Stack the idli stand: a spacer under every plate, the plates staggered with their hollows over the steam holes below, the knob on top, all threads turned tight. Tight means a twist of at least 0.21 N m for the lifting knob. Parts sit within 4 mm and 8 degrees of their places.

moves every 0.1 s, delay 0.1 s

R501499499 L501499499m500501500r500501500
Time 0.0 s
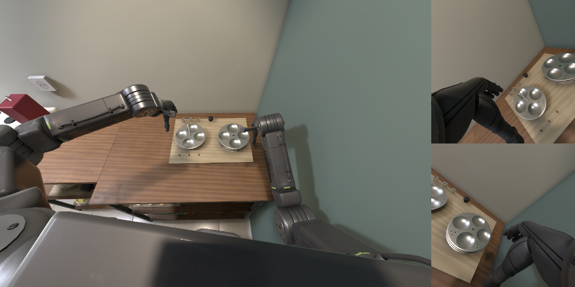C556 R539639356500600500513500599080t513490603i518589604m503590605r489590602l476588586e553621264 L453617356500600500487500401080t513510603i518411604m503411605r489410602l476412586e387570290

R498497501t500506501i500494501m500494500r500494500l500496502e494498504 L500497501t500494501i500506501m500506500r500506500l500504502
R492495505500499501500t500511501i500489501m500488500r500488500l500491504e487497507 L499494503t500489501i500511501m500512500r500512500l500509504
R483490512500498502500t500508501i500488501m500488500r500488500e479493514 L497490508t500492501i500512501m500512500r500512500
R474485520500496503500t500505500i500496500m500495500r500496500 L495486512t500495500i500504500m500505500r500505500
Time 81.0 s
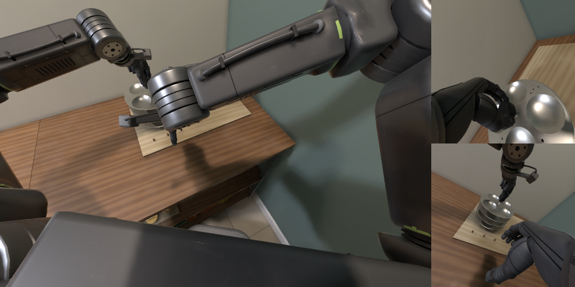C556 R470581315483598496481500598064t512501605i518577605m503577605r489578602l477577591e555519301 L437583370500600500510500401026t513481605i520443605m506442605r492464547l482465543e386542292

Li499503499
hold
hold
hold
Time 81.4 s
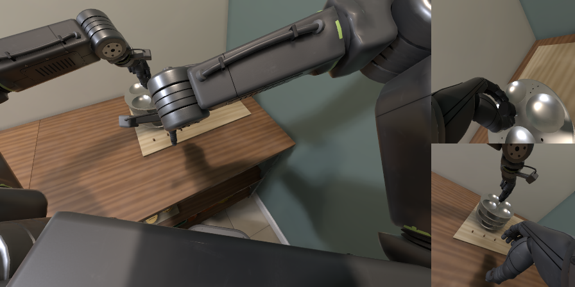C556 R470581315483598496481500598064t512501605i518577605m503577605r489578602l477577591e555519302 L437583370500600500510500400026t513481604i520443605m506442605r492464547l482465543e386543292

L502499500
hold
hold
hold
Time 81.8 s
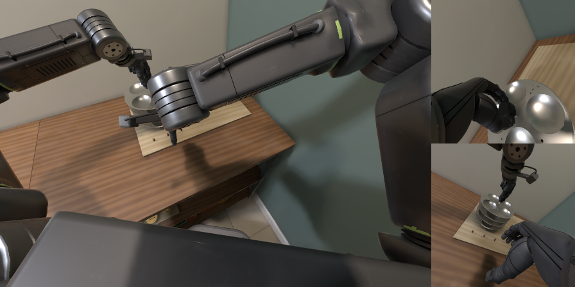C556 R469581315483598496481500598064t512501605i518577605m503577605r489578602l477577591e555519301 L437583370500600500510500400026t513481604i519443605m506442605r492464547l482465543e386542292

hold
L501501498
L501502498
L501504498
L501505498
L501506499
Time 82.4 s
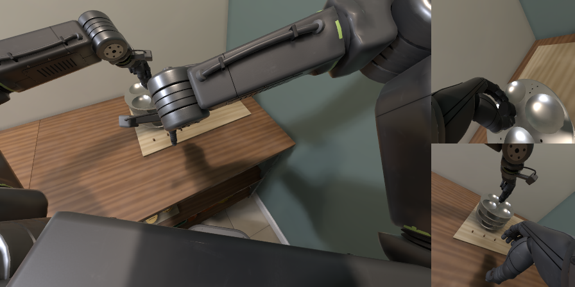C556 R469581315483598496481500598064t512501605i518577605m503577605r489578602l477577591e555519301 L437584370500600500510500400026t513481604i519443605m506442605r492464547l482465543e386543293

L501506499
L501506499
L501505499
L501504498
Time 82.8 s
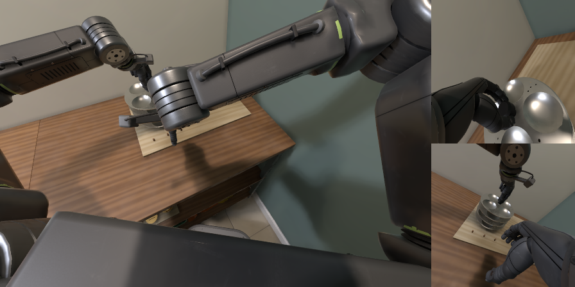C556 R469581315483598496481500598064t512501605i518577605m503577605r489578602l477577591e555519301 L437586370500600500510500400026t513481604i519443605m506442605r492464547l482465543e386544293

hold
L501499499t500489498
Li500505499m499506498
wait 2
Lt500488498
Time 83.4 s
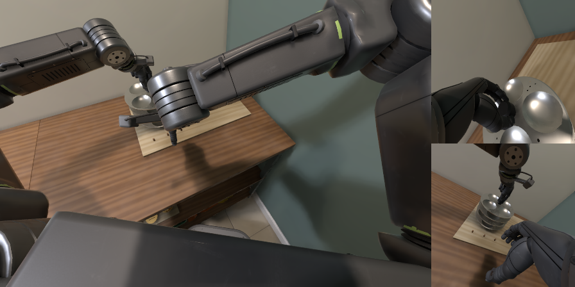C556 R469581315483598496481500598064t512501605i518577605m503577605r489578602l477577591e555519302 L437587370500600500510500400026t512481605i520443605m505442605r492464547l482465543e386544293

hold
Lt500489498i499504500m500505499
Lt501484496i499506499m500508498
Lt501481495i499508498m500509497
L501502499
L500505499t501480494i499509497m500510496
L500507499500505500500t502478494i499509498m500511497
L500506499500513500500t502476492i498510497m500512496
L500506499500526500500t502473491i498512497m499513496
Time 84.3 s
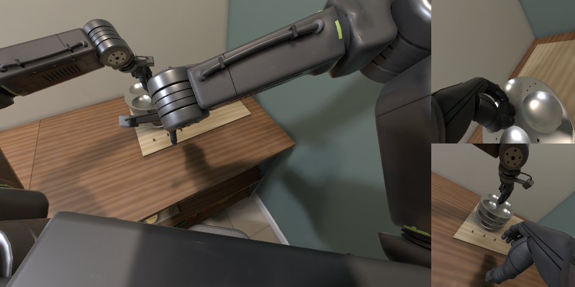C556 R469581315483598496481500598064t512501605i518577605m503577605r489578602l477577591e555519302 L437587371500600500507500400024t513480604i520444605m505442605r492464547l482465543e385544292

L500506499500539500500t502473490m499514495
L500506499499552500500
L499506499500561500500
L499505500500566500500
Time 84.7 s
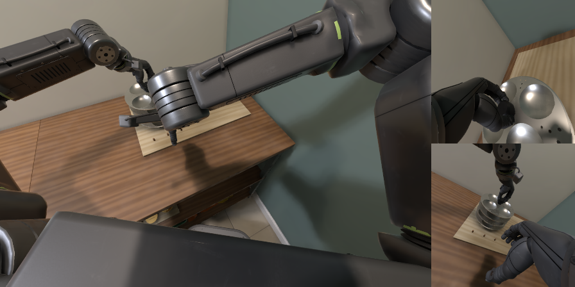C556 R469581316483598496481500598064t512501605i518577605m503577605r489578602l477577591e555519302 L437587370500600499471499404024t513479604i520444605m504442605r492464547l482465543e383546290

L499505500501568500500
L500505501501567499500e521507526
L501505501500565498500e529504532
L501505501500556498500e531497532
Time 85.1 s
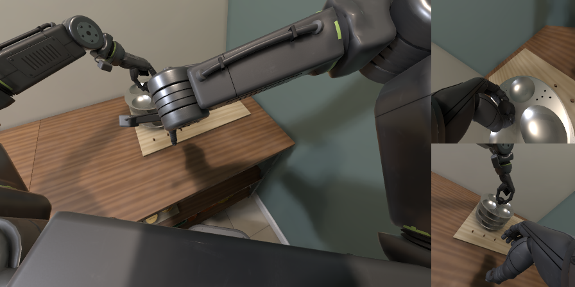C556 R469581316483598496481500598064t512501605i518577605m503577605r489578602l477577591e555519302 L437587370498600500413498450023t515479604i520444605m504443605r492464547l482465543e386548294

L502505500500545499500t498474491i498513496e529490527
L501505500500530500500t500473491e523485521
Le514488512
L501505501500507500500
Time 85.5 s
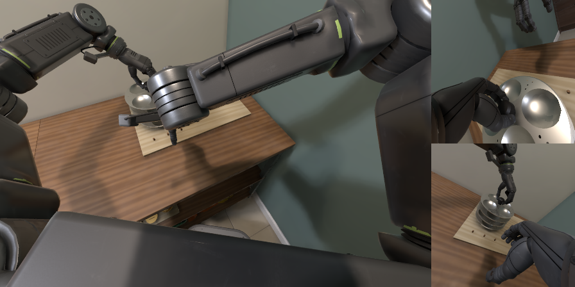C556 R469581316483598496481500598064t512501605i518577605m503577605r489578602l477577591e555519302 L437587370500600500400500503023t515480604i520444605m504443605r492464547l482465543e395545303

hold
hold
L501505500
L501504500t499480494i499509497m500509497
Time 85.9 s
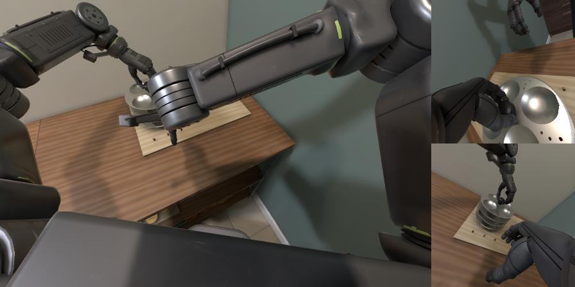C556 R469581316483598496481500598064t512501605i518577605m503577605r489578602l477577591e555519302 L437587370500600500400500509023t516480604i520444605m504444604r492464547l482465543e396544304

L500501500t500494499i500503499m500503499
L500498500500499501500t500501500i500499500m500499500e500494498
L501498499500492500500t500501500i500499500m500499500
L501498499500482500500t499502500i499498500m500498500
L500498498500468500500t499502500i499498500m500498500
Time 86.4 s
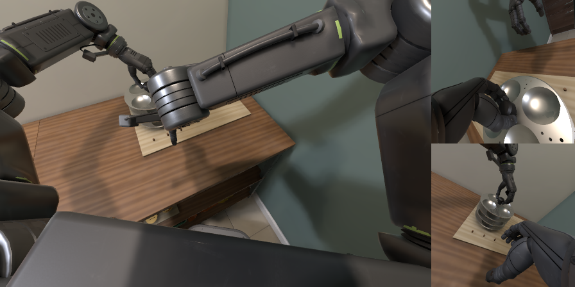C556 R469581315483598496481501598064t512501605i518577605m503577605r489578602l477577591e555519301 L437587370500600500400500504028t517483604i520442605m504442605r492464547l482465543e396542303

L500498498500456500500t499504500i499495500m500495500r500500501l500500501
L501498498501446500500t498503500i500495500r500501503l500502502e473490468
L501498498501439500500t497502500m501497500l500501502
L502498498501436499500t497500500i500499500r500501505l501501504
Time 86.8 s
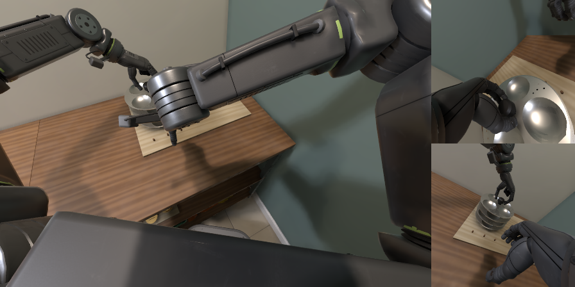C556 R470581315483598496481500598064t512501605i518577605m503577605r489578602l477577591e555519301 L437587370498600499411498455036t515486604i519437605m504437605r492465549l481466544e388541295

L503498498501434499500l500500503
L503498499501434499500
L502498500502433499500r500500502l500500501
L502498500502433499500l500500501e517482515
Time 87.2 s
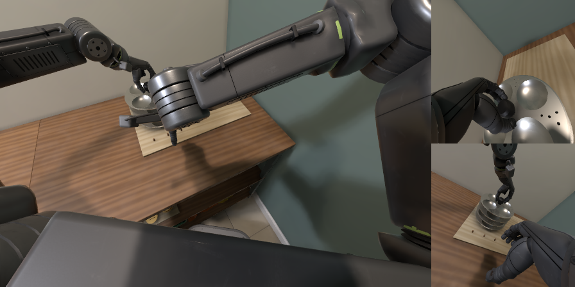C556 R470581315483598496481501598064t512501605i518577605m503577605r489578602l477577591e555519302 L437587369499600498465498406036t513486604i519436605m505437605r492466553l481466548e384536288

L501498500502433500500r500500502
L500498500502436501500l500500501
L500498500502441501500e537478530
L501498500501452501500r500501501l501500501e539474526
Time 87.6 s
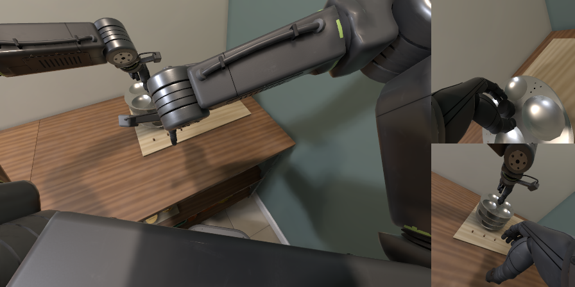C556 R470581315483598496481500598064t512501605i518577605m503577605r489578602l477577591e555519301 L437587370501600499538499408036t513486604i519436605m505437605r492466555l481466549e390530294

L501498499500464501500e535473519
L500498499500478501500
L500498499500489501500l500501501
hold
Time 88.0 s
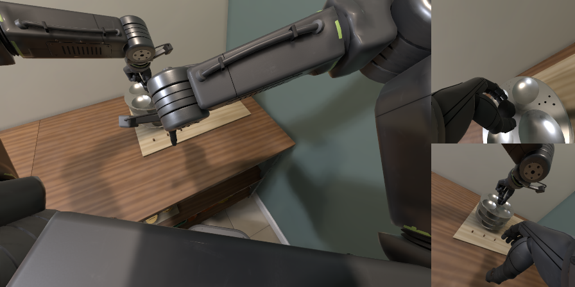C556 R469581315483598496481500598064t512501605i518577605m503577605r489578602l477577591e555519301 L437587370501600500571500429036t513486604i519436605m505437605r492467556l482466549e401523300

hold
hold
Lt500499500
Lt500495500i500505500m500504500
hold
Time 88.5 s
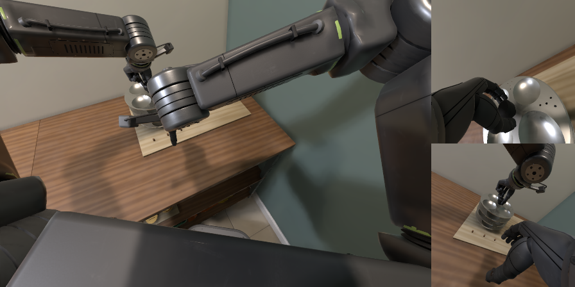C556 R469581315483598496481500598064t512501605i518577605m503577605r489578602l477577591e555519301 L437587370500600500572500431034t513484604i519437605m505438605r492467556l482467550e402522301

Lt500495500i500505500m500504500
Lt500496500i500505500m500504500
Lt500496499i500502499m500502499
Lt501486496i500507498m500506498r500500498l501499498
Lt502476492i499511497m499510496
Lt502475491i499513497m499512496r500500497
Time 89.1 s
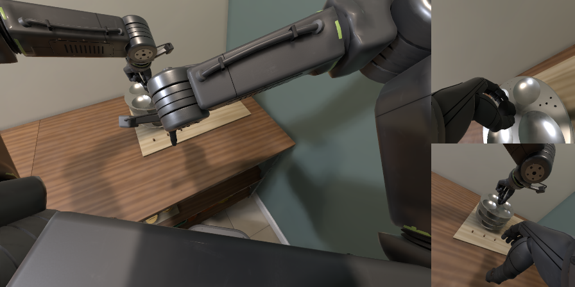C556 R469581315483598496481500598064t512501605i518577605m503577605r489578602l477577591e555519301 L437587370500600500572500430026t513480604i520442605m505441605r492467555l482467549e402522301

L500501499t502475492m499513496l500500498
L500505499i498513497r500500498
L500506498500504500500i498513496r500500498l500500498
L500506498500512500500t502475491r500500498l500500498
L500505499500524500500e484505489
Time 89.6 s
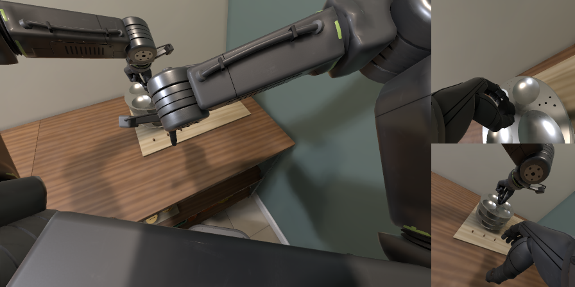C556 R469581315483598496481500598064t512501605i518577605m503577605r489578602l477577591e555519302 L437587370500600500570500429024t513479604i520443605m504442605r492467552l482467547e401522302

L500505499499537500500r500500498l500499498e474514483
L501505499499549500500e464529478
L500505498499558500500e460540475
L500505498500563500500m501512496r500499498l500499498e464540475
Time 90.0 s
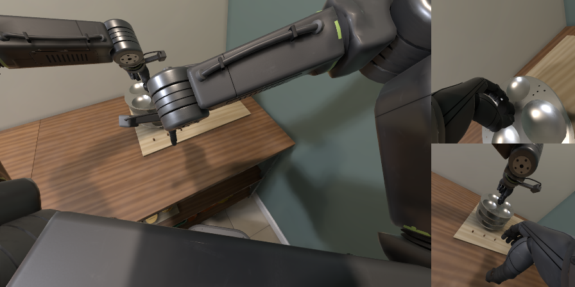C556 R469581315483598496481500598064t512501605i518577605m503577605r489578602l477577591e555519302 L437587370500600499526499403024t513479604i520443605m504442605r492467549l482466544e391529295

L499505498501565500500e473530478
L499505499501566500500
L499505499501566499500
L500505500501566499500r500499499
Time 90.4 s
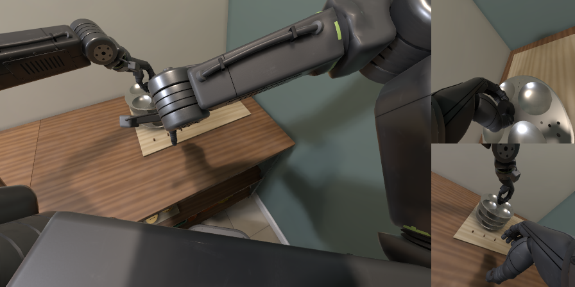C556 R469581316483598496481500598064t512501605i518577605m503577605r489578602l477577591e555519302 L437588370499600499462498407024t513479604i520443605m505441604r492466548l482465543e384536290

L500504500501566499500
L500504500501564499500
L501505500500561498500e525508530
L501504500500553498500r499499500e528504531
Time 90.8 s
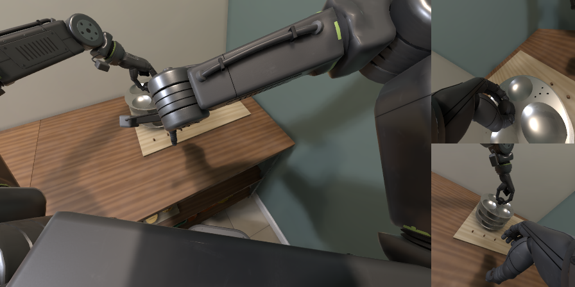C556 R469581316483598496481500598064t512501605i518577605m503577605r489578602l477577591e555519302 L437588370498600500410498457024t514479604i521443605m505442604r492465547l482465543e386541293

L501504500500542499500
L501504500500528499500
L501504499500516500500
hold
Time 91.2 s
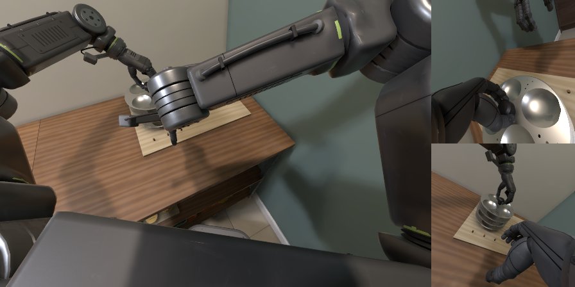C556 R469581315483598496481500598064t512501605i518577605m503577605r489578602l477577591e555519302 L437587370500600500400500502024t514479604i521443605m505442604r491464547l482465543e395542302

hold
hold
Lt500476492i498512497m500511497
L501501499t500488497i499506499m500505499
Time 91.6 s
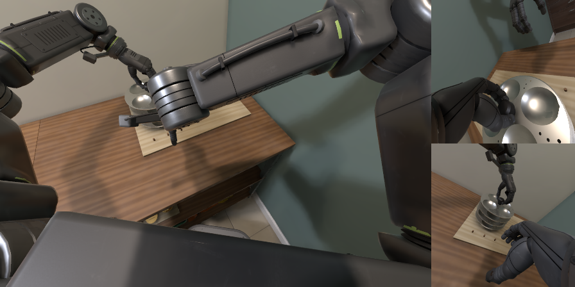C556 R469581315483598496481500598064t512501605i518577605m503577605r489578602l477577591e555519302 L437587370500600500400500504024t514479604i521443605m505442604r491464547l482465543e395542303

L501498499500499500500t500501500i500499500m500501500
L501498499500493500500m500499500
L501498499500484500500t500501500i500498500m500498500
L501498499500470500500t500501500i500498500m500498500
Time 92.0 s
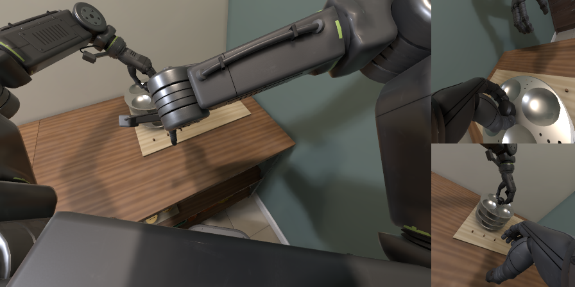C556 R469581315483598496481501598064t512501605i518577605m503577605r489578602l477577591e555519301 L437587370500600500400500497028t514482604i521441605m506440605r491464547l482465543e394542301

L501498499500458500500t500502500i500497500m500497500e478493476
L501498498500448500500t500503500i500497500
L501499498501441500500t500503500m500499500
L501499498501437499500m500499500r500502502l500501501
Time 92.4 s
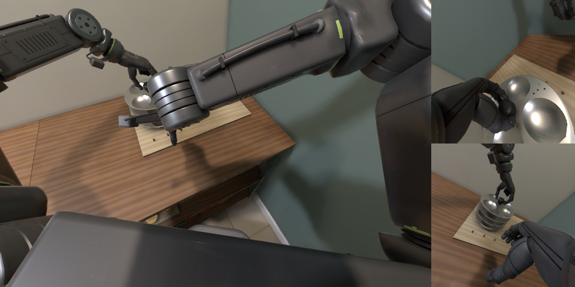C556 R470581315483598496481500598064t512501605i518577605m503577605r489578602l477577591e555519301 L437587370498600499412498453033t514484604i521438605m506438605r491464547l482465543e388540294

L502498498501435499500t499501500i499499500r500502505l501502504
L503498498502435499500r500501504l500501503
L503498499502434499500r500500503l501501505
L502498500502434499500r500500502
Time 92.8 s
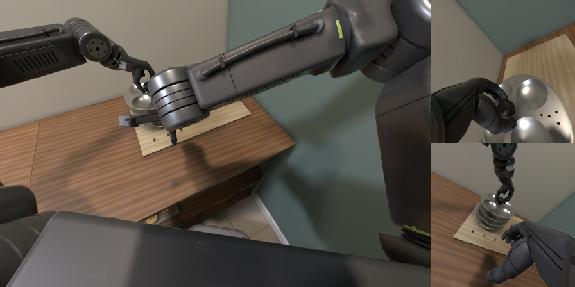C556 R470581315483598496481501598064t512501605i518577605m503577605r489578602l477577591e555519302 L437587369499600498466498406035t513485604i520437605m506437605r491466551l482466546e384536288

L501497501502434500500l501501503
L500498501502437501500r500500502e532481529
L500498500501442501500l500500501e538476530
L500498500501452501500r500500502l500500501e538473525
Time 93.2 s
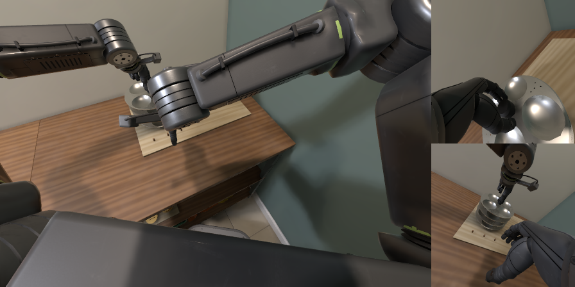C556 R470581315483598496481501598064t512501605i518577605m503577605r489578602l477577591e555519302 L437587370501600499537499407036t513485604i520437605m506437605r491466553l482467549e390531294

L500498499500463501500e535473519
L500498499500477501500
L500498498500488501500
hold
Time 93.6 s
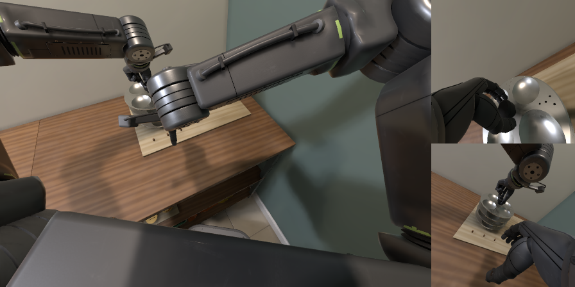C556 R469581315483598496481500598064t512501605i518577605m503577605r489578602l477577591e555519301 L437587370500600500571500429036t513485604i520437605m506437605r491466555l482467550e400523300

hold
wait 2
Lt500495500i500505500m500504500
hold
Lm500504500
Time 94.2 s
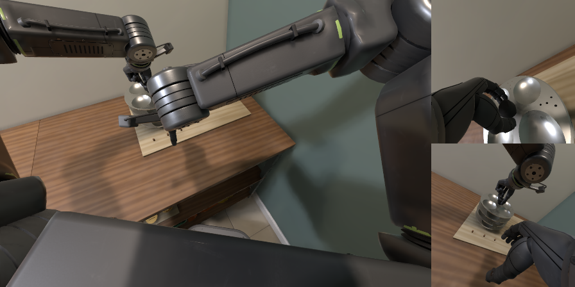C556 R469581315483598496481500598064t512501605i518577605m503577605r489578602l477577591e555519301 L437587370500600500572500431032t513483604i520439605m506439605r491466555l482467550e402522301

Lt500496500i500499500m500504500
Li500502500m500502500
Lt501486497i499508498m499506498r500500499l500500498
Lt502477493i499513497m499510496r500500497
Lt502475491i498513496m499512495l501500498
L501501499t502474491i498514496m500513495l501499498
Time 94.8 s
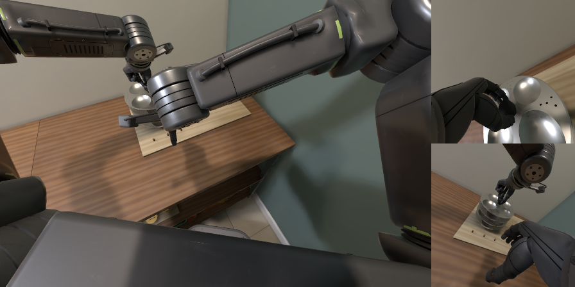C556 R469581315483598496481500598064t512501605i518577605m503577605r489578602l477577591e555519301 L437587370500600500572500431025t513480604i520441605m505441605r491466554l482467549e402522301

L501505499m500512496r500500498l501499498
L500506499500504500500r500500498
L500506499500511500500r500500498l500500498
L500506499500523500500
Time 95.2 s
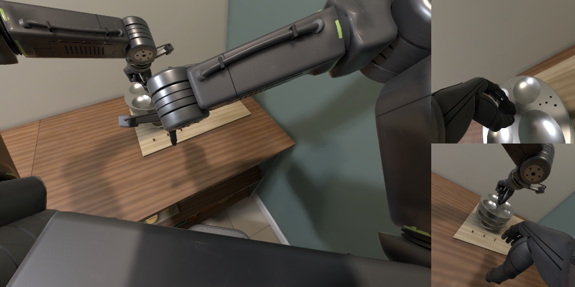C556 R469581315483598496481500598064t512501605i518577605m503577605r489578602l477577591e555519302 L437587370500600500571500430024t513479604i520442605m505442604r491466551l482466546e401522302

L500506499499536500500t501475491r500499498l500500498
L501506499499548500500e466524478
L501505499499557500500e463531475
L500505499500562500500r500499498l500499499
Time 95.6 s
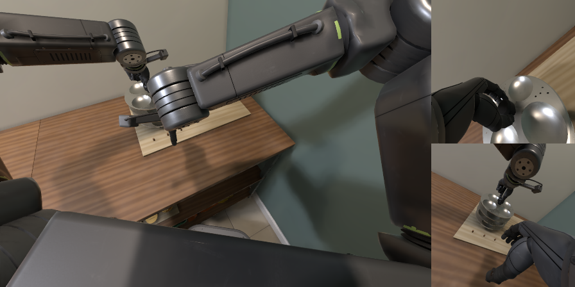C556 R469581315483598496481500598064t512501605i518577605m503577605r489578602l477577591e555519302 L437587370500600500544500410024t513479604i520442605m505442604r492466549l482466544e394526297

L500505499501565500500
L500505499501566500500
L500505499501566500500
L500505500501566499500
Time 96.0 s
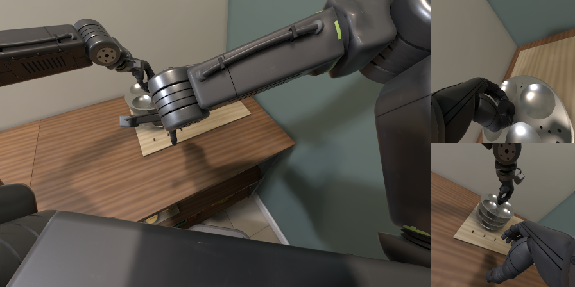C556 R469581316483598496481500598064t512501605i518577605m503577605r489578602l477577591e555519302 L437588370499600499473499404024t511479604i520442605m505441604r492465547l482465543e385535290

L500505500500566499500
L500505500500565498500
L501505500500562498500t504475491r500499499l500499499e524509529
L501505499500554498500e527505530
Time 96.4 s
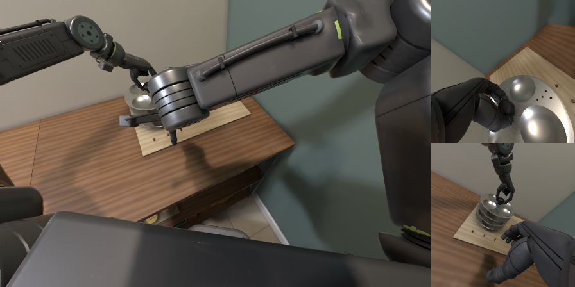C556 R469581316483598496481500598064t512501605i518577605m503577605r489578602l477577591e555519302 L436588370498600499415498447024t512479604i520442605m505442604r492465547l482465543e386540293

L501505499500543499500e526503527
L501505499500530499500e520505520
L501505499500517500500e513503513
L501505499500508500500
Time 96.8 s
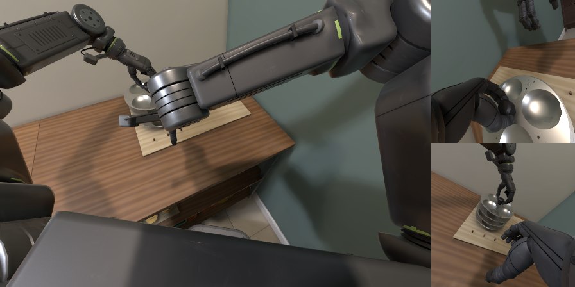C556 R469581315483598496481500598064t512501605i518577605m503577605r489578602l477577591e555519302 L437587370500600500400500500024t513479604i520442605m505442604r492464547l481464542e395541302

hold
hold
hold
L501501499t502480494i499510497m500509497
L501498498500499500500t501493498i500503499m500503499
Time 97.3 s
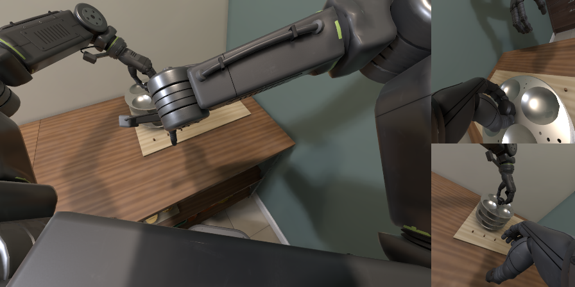C556 R469581315483598496481500598064t512501605i518577605m503577605r489578602l477577591e555519302 L437588370500600500400500504024t513479604i520442605m505442604r492464547l481464542e396541303

L501498498500493500500t500501500i500499500m500499500
L501498498500484500500t500501500i500499500
L501498498500471500500t500501500i500498500m500498500
L500499498500458500500t500502500i500498500m500498500
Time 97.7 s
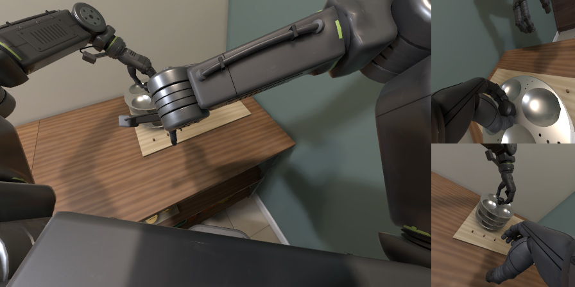C556 R469581315483598496481501598064t512501605i518577605m503577605r489578602l477577591e555519301 L437587370500600500400500493028t512482604i520441605m505440605r492464547l481464542e392540299

L501499498500447500500t501503500i500496500m500496500e476490471
L501498499501440500500
L502498498501437499500t500502500m500499500
L502498498501436499500t500502500i499500500r500501503l500501503e491489484
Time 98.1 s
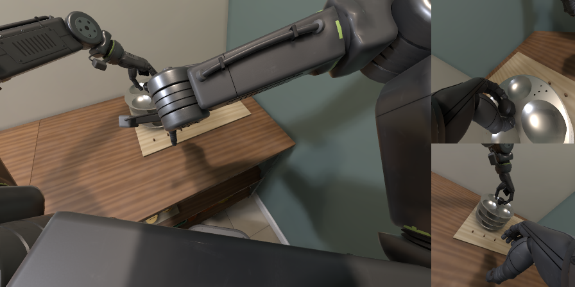C556 R470581315483598496481501598064t512501605i518577605m503577605r489578602l477577591e555519301 L436588370498600499416498445034t513484604i520437605m505437605r492464547l481464542e386538292

L503498498501435499500t500501500l500501502e498494495
L502498500502434499500r500502506l500501504
L502498501502434500500r500501503
L501498501502434500500r500500503
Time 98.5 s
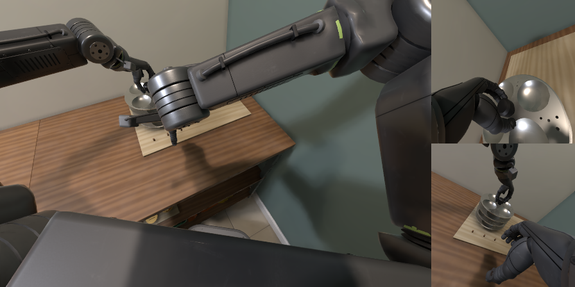C556 R470581315483598496481500598064t512501605i518577605m503577605r489578602l477577591e555519302 L437588369499600498475498403035t513485604i519437605m505437605r492465550l481466545e385535289

L501498501502437501500r500500502l500500501e531481529
L501498500502441501500m500499500r500500503l501501503e538473529
L501498500501452501500e540468525
L500498499501463501500i501499500e536470518
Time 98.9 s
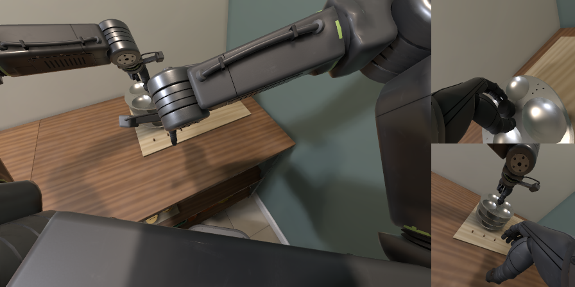C556 R470581315483598496481500598064t512501605i518577605m503577605r489578602l477577591e555519301 L437588370501600499545499411035t513485604i519437605m505437605r492466554l481466547e393529297

L499498499500477501500
hold
hold
hold
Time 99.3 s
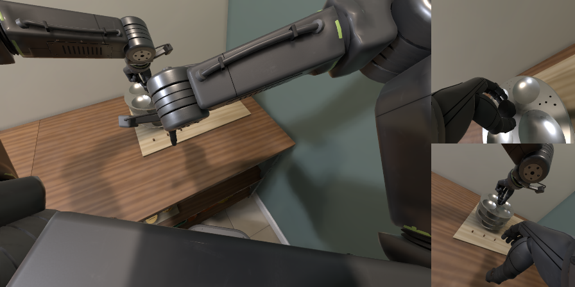C556 R469581315483598496481500598064t512501605i518577605m503577605r489578602l477577591e555519301 L437587370500600500571500430036t513485604i520436605m505436605r492466555l482467549e401522301

hold
hold
Lt500495500i500504500m500504500
hold
Li500504500
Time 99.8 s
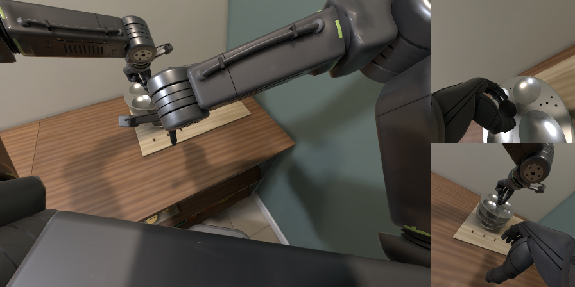C556 R469581315483598496481500598064t512501605i518577605m503577605r489578602l477577591e555519301 L437587370500600500572500431032t513483604i520438605m505438605r492466555l482467549e402522301

Lt500501500i500504500m500504500
Li500504500m500504500
L501499499
Lt500496500i499501500m500501500
Lt501485497i499505499m500505498r500500499l500500499
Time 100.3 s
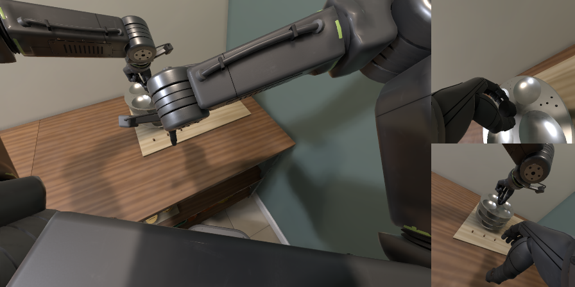C556 R469581315483598496481501598064t512501605i518577605m503577605r489578602l477577591e555519301 L437587370500600500572500431028t513483604i521442605m505442605r492466555l482467549e402522301

Lt502476493i498510497m500509496r500500497l500500498
Lt502475491i498513496m500512495
L501501499t502475492i498514496m500513495l501500498
L501504499r500500498l501499498
L501505499500504500500r500500498
